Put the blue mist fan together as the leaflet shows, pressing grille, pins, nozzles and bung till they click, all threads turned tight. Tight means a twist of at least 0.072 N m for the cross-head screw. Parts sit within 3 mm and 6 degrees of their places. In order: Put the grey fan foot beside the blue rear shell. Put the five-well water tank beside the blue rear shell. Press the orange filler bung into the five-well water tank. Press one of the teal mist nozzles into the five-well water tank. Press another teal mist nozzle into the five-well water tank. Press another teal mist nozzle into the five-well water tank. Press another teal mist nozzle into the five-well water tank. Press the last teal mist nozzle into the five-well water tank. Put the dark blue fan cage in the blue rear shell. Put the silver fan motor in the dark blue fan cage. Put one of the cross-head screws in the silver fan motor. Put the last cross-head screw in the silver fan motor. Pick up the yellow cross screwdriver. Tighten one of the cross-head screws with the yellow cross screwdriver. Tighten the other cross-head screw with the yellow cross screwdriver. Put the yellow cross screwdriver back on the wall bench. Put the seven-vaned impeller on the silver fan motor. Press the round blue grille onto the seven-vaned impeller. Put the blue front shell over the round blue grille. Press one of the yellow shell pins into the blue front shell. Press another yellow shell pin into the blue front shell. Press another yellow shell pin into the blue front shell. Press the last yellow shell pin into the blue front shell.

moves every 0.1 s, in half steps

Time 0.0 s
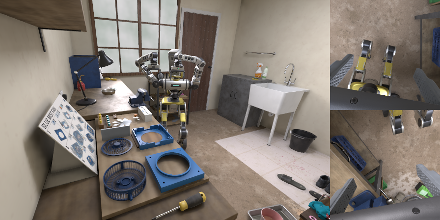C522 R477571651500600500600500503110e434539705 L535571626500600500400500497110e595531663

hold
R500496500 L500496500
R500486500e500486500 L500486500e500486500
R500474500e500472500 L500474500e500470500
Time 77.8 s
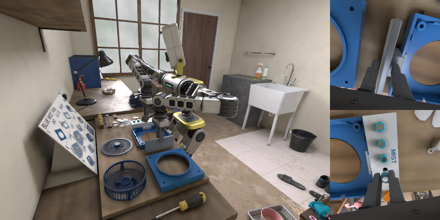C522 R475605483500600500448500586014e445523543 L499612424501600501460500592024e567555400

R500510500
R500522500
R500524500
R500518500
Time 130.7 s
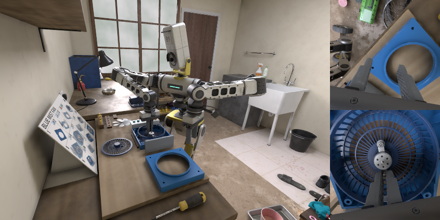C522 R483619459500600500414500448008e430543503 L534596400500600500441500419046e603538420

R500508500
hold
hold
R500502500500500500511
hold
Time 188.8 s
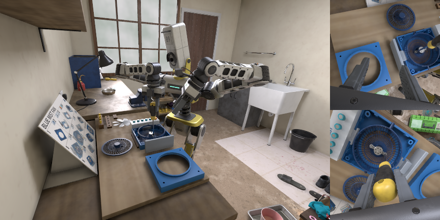C522 R489580447500600500594500465032e438536497 L513563404446584505510500600056e609527428

R500512500
hold
hold
R500512497500548500500
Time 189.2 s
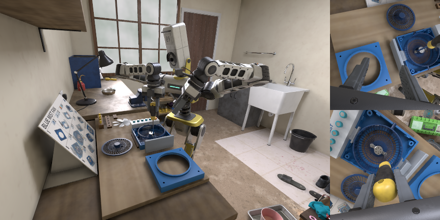C522 R489580447500600500594500467032e438536497 L513563404446584505510500600056e609527428

R500512497500596500500
R500512497500616500500e505478507
R499512499500618500500
R499512499500618500500
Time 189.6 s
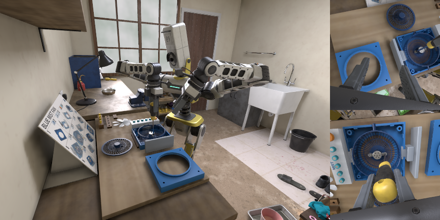C522 R489580446500600500545500411032e439532499 L513563404446584505510500600056e609527428

R499512499500616500500
R499512499500616500500
R499512499500618500500e509476508
R499512499501618501500e512474508
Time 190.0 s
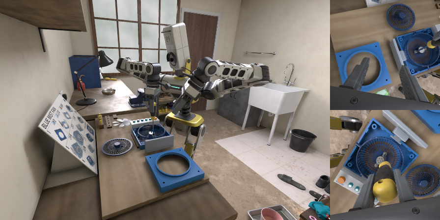C522 R489580446500600500462500407032e440527500 L513563404446584505510500600056e609527428

R499512499501618501500e512474508
R499512499501616501500e512474508
R497512500500616500500e512474508
R497514500500618500500e513474509
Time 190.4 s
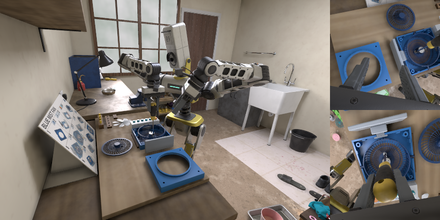C522 R488580446500600500405500468032e443521502 L513562404446584505510500600056e609527428

R499514501501618501500
R499514501501618501500
R499514501501616501500
R499514501501616501500
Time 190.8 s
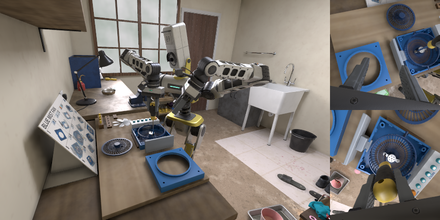C522 R488580446500600500409500541032e447515505 L513563404446584505510500600056e609527428

R499514501501618501500e529470510
R499514501501618501500e532468509
R499514501501618501500e533470508
R499514501501618501500e536472508
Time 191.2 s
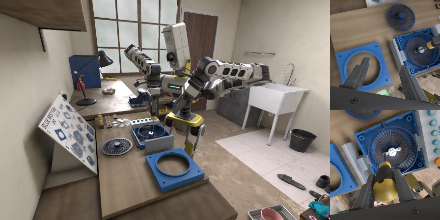C522 R488580447500600500482500598032e453508507 L513562404446584505510500600056e609527428

R500512500501610501500e536476508
R500504500501570501500e524484506
R499498501501518499500
R499496501501458499500
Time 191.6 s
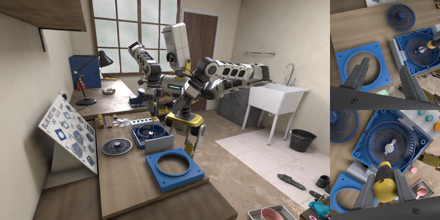C522 R488580447500600500530500595032e457505509 L513563404446584505510500600056e609527428

R500494500500412500500
R499496499500392500500
R499500499500388500500
R499502499500386500500e474526490
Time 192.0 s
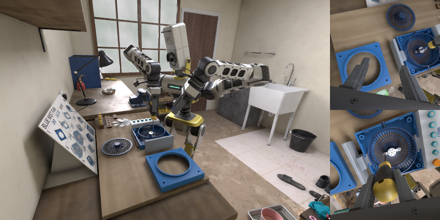C522 R488579447500600501458499591032e451511506 L513563404446584505510500600056e609527428

R500500497500386500500
R501500499500386500500
R500500500500386500500
R500500500499386499500
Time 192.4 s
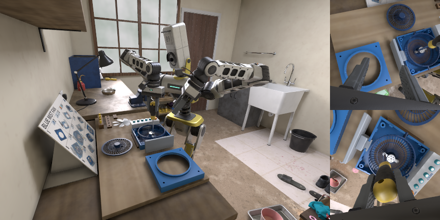C522 R488579446499600500404499528032e446517504 L513563404446584505510500600056e609527428

R501500499499386499500
R501500499500386500500e488524489
R500500500500386500500
R500500500500386500500
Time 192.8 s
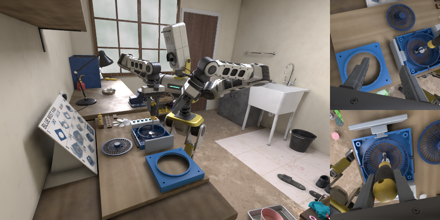C522 R488579446500600500416500446032e442523502 L513563404446584505510500600056e609527428

R501502501500386500500
R503500500500386500500
R503500500500386500500e495520493
R500500500500386500500
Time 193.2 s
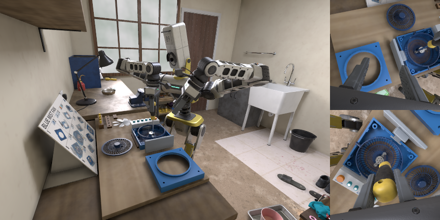C522 R489579446500600499475500403032e440529500 L513563404446584505510500600056e609527428

R500500500501384501500
R500500500500384500500
R501500501500386500500
R500500503500386500500
